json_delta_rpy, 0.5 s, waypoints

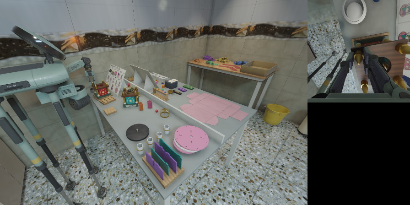R 427 436 151, 0 0 -100, 98 -18 0, 23. Base. Camera 179 -1041 663, 50 70 -51, 80 -60 -4

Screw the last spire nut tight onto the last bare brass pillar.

{"arm": {"position": {"x": -0.4, "y": -0.9, "z": -0.9}, "rotation": {"roll": 0.1, "pitch": 0.0, "yaw": -64.4}, "grip": 0.11}, "base": {"forward": -0.4, "left": -0.4, "turn_left": 0.0}}
